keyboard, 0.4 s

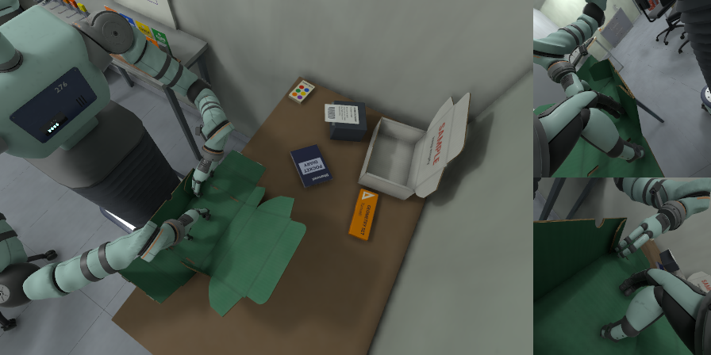R -200 780 206, 13 99 -5, 52 -2 86, 61, tips 10 2 104, 18 76 105, 3 75 105. L -190 775 346, -3 100 -6, 47 7 88, 60, tips 13 -3 104, 17 -75 105, 3 -76 105. Base. Camera 1574, 1 90 43, 100 -1 0

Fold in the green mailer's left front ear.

R> x2 middle 0 1 0 L> d47 w24
